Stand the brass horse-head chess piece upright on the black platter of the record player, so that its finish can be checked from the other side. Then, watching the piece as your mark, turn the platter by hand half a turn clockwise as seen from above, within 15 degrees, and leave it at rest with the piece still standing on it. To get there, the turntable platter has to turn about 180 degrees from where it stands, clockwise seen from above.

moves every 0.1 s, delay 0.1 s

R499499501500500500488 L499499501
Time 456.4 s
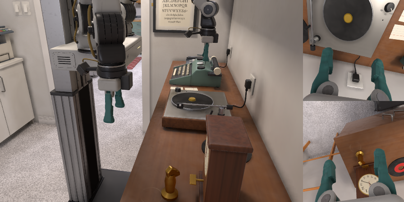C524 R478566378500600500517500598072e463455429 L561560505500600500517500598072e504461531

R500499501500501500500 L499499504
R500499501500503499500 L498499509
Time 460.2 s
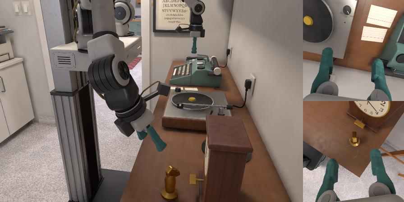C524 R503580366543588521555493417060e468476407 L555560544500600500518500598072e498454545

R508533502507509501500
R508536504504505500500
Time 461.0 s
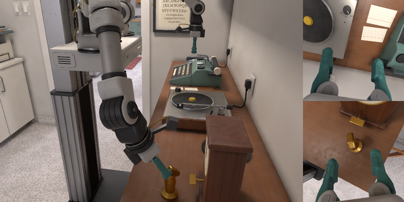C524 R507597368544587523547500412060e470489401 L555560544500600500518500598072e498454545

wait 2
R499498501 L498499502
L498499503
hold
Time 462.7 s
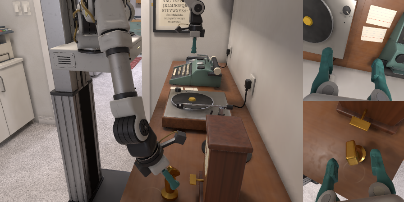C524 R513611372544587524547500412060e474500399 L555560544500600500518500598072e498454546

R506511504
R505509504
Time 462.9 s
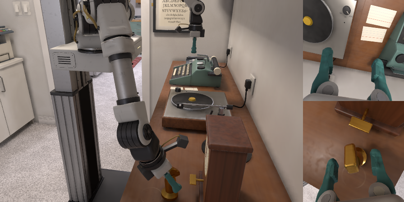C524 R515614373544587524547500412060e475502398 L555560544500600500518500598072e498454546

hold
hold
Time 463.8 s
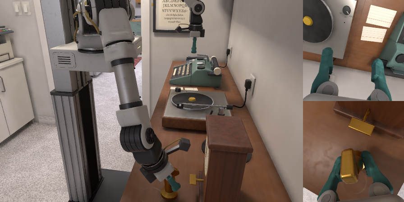C524 R516616373545586524547500412028e475504398 L555560544500600500518500598072e498454546

hold
hold
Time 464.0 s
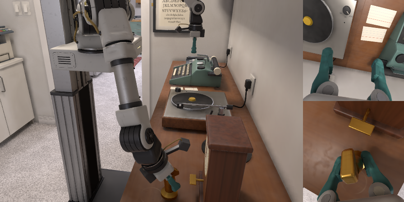C524 R516616373544586524547500412028e475504398 L555560544500600500518500598072e498454546

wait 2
R499493501
R499485502
R498473502
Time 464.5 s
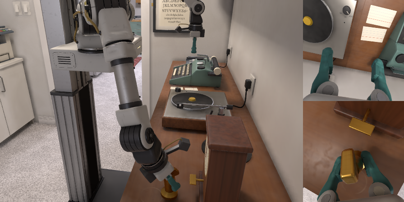C524 R516614373545586523547500412028e475501399 L555560544500600500518500598072e498454546

R497461503
R497450504
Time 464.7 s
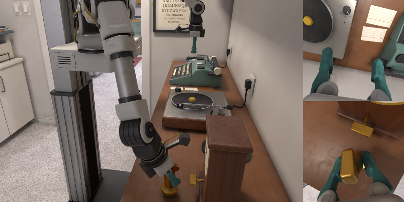C524 R515608374545586523547500412028e474494400 L555560544500600500518500598072e498454546

R498445507
R500446515
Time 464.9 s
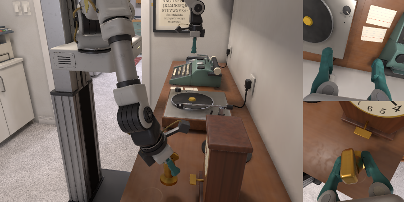C524 R515598374545586523546499411028e473485404 L555560544500600500518500598072e498454546

R502451525
R506463538
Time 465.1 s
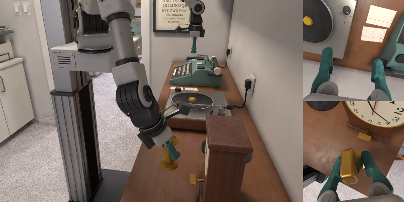C524 R515587378545587523546499411028e472476409 L555560544500600500518500598072e498454546

R509476548
R511487555
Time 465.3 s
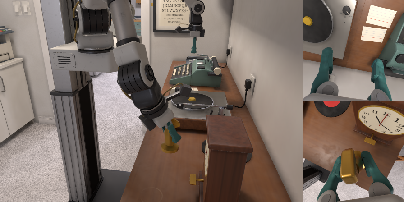C524 R517580386545586523546499411028e472469415 L555560544500600500518500598072e498454546

R511494557
R512498557
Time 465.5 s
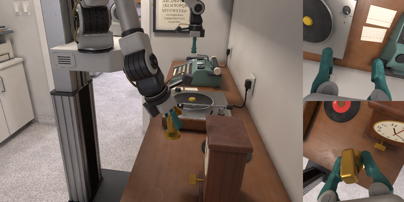C524 R519579397545586523546499411028e472465419 L555560544500600500518500598072e498454546

R511498557
R511498556
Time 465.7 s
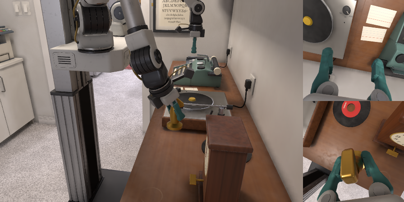C524 R522579409545586523547500412028e472463421 L555560544500600500518500598072e498454546

R511498556
R511499555
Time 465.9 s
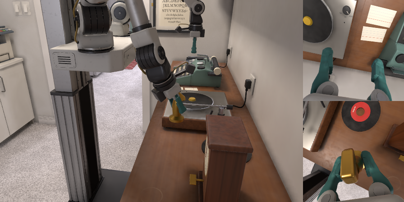C524 R525579420545587523547500412028e472462423 L555560544500600500518500598072e498454546

R511498555
R509498551
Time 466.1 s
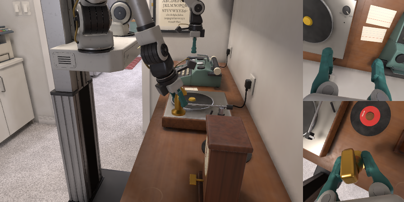C524 R528579432544587523547500412028e472462422 L555560544500600500518500598072e498454546

R508499547
R509499546
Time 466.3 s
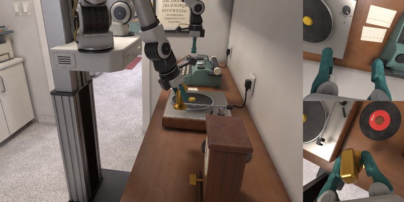C524 R530579442544586524547500412028e477462427 L555560544500600500518500598072e498454546

R510498550
R511498554
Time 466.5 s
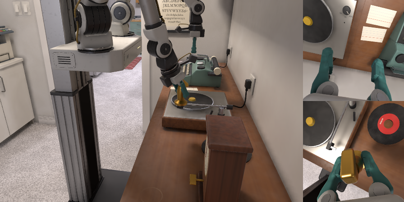C524 R532579452544586524547500412028e484460436 L555560544500600500518500598072e498454546

R511498555
R511498556500500500500e517499553 L499499500
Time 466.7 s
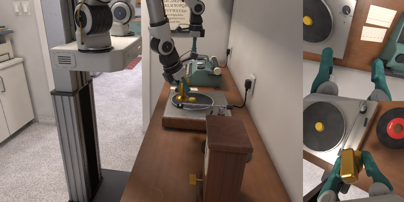C524 R535579463544586523547500412028e489460446 L555560544500600500518500598072e498454546

R510498555e512500556
R511498556e506502556
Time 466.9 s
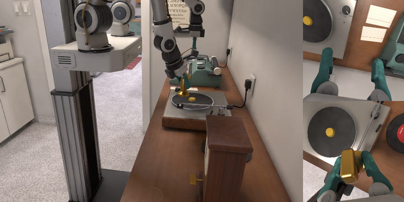C524 R537579475544587524547500412028e491459457 L555560544500600500518500598072e498454546

R511498556e501504553
R510498556e497506550
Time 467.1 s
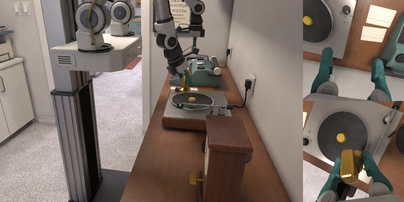C524 R540579486544587523547500412028e492460468 L555560544500600500518500598072e498454546

R510499555e494508548
R509504550e496513545
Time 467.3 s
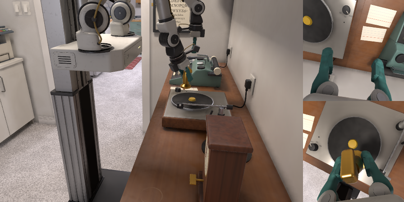C524 R543579498544587523547500412028e491462478 L555560544500600500517500598072e498454546

R507513539e501518539
R504522525e505523534
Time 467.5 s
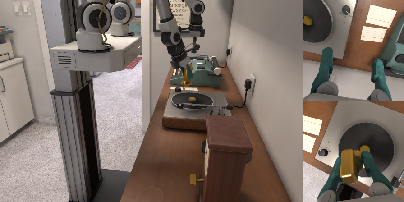C524 R545581508544587523547500412028e491465487 L555560545500600500518500598072e498454546

R502528513e507526529
R500527505e506525524
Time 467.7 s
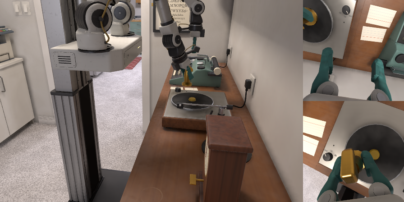C524 R546586513544587523547500412028e493471493 L555560545500600500518500598072e498454546

R498520500e505519517
R497512498
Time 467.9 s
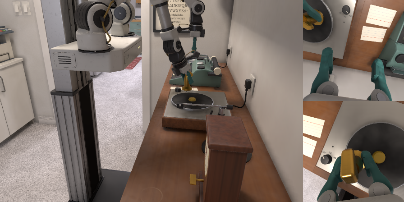C524 R546592514544587524547500412028e494475497 L556560545500600500518500598072e498454546

hold
hold
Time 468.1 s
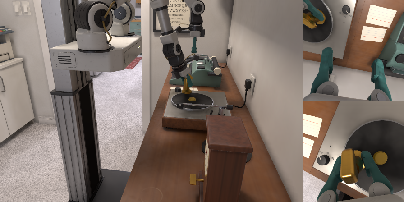C524 R546594513544586524547500412028e494476498 L555560545500600500518500598072e498454546

hold
R499499499
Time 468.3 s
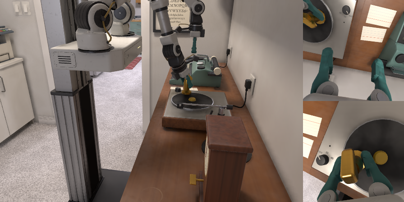C524 R546594513544587524547500412028e494476498 L555560544500600500518500598072e498454546

hold
R499501500
R498502500
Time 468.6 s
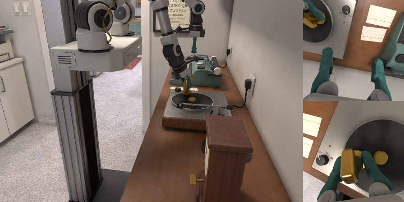C524 R546595513544587523547500412028e494477498 L555560544500600500518500598072e498454546

R498503500e498506507
R499503500e497506508
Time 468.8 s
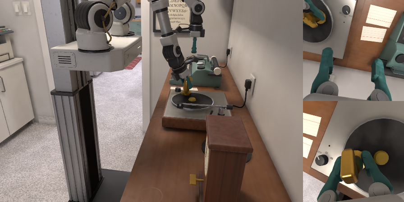C524 R546596513544587523547500412028e494478499 L556560544500600500518500598072e498454546

R499502500e498505506
R499501499e499504504
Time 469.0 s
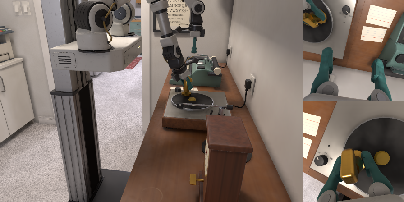C524 R546597513544587524547500412028e494479501 L555560545500600500518500598072e498454546

R499501499e499503504
R499501499e499503504
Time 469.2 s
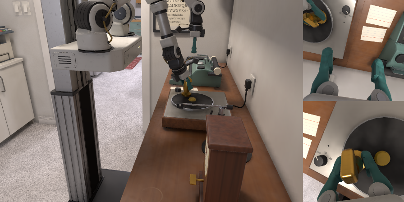C524 R546597513544587524547500412028e493480502 L555560545500600500518500598072e498454546

Re498503504
R498500499
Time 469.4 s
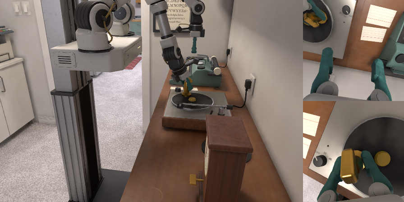C524 R546598513544587524547500412028e493480503 L556560544500600500518500598072e498454546

R498501499
R499498499
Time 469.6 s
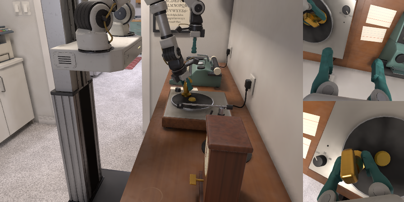C524 R546598513544587524547500412028e493480503 L555560544500600500518500598072e498454546

hold
hold
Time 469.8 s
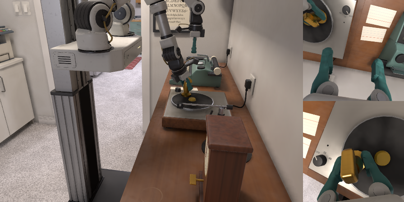C524 R546598513544587524547500412028e493480503 L555560544500600500518500598072e498454546

hold
hold
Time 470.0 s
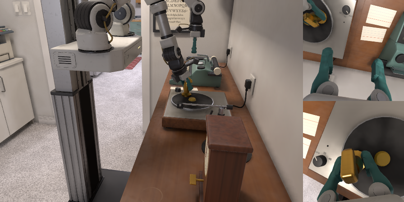C524 R546598513544587523547500412028e493480503 L555560545500600500518500598072e498454546

hold
R498499500500500500532
hold
R499499499
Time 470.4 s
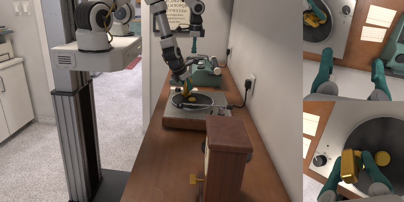C524 R546598513544587523547500412029e493480503 L555560544500600500518500598072e498454546

hold
hold
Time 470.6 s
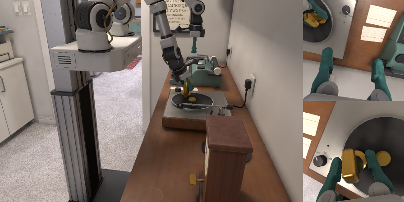C524 R546598513544587523547500412060e493480503 L555560545500600500518500598072e498454546

hold
R498498499
R496494498
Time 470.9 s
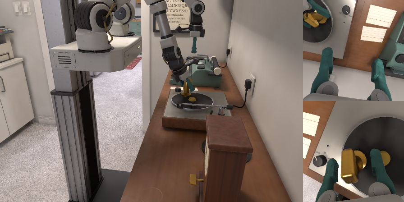C524 R546598513544587523547500412060e493480503 L555560544500600500518500598072e498454546

R493489497e492491501
R489480494e484484501
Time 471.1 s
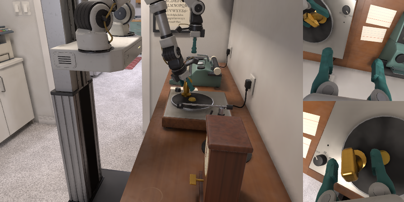C524 R545596513544587523547500412060e491478503 L556560545500600500518500598072e498454546

R485472492e478477497
R483467490e478471489
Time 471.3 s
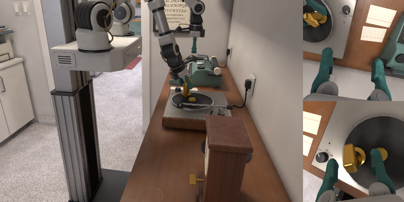C524 R543592512544587523547500412060e487473502 L556560545500600500518500598072e498454546

R483469488498498500460
R488483483494493501460
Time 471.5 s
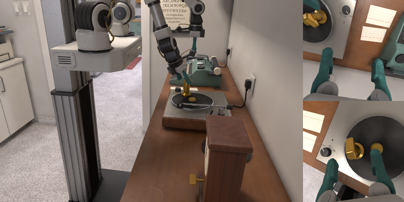C524 R539585510544587523547500412060e482467499 L555560545500600500518500598072e498454546

R495498479491489501460
R500509478490487502500
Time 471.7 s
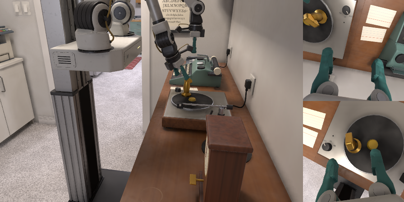C524 R537582506542588522553496415058e482466497 L555560544500600500518500598072e498454546

R502514477489485502460
R502515477489485503474
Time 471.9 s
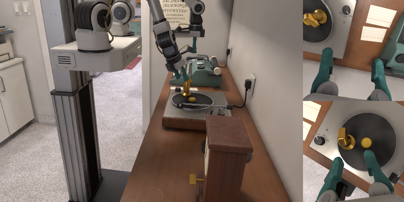C524 R538585501539590519561490421021e486467496 L556560544500600500518500598072e498454546

R502515478490485503500
R502515478491485503500
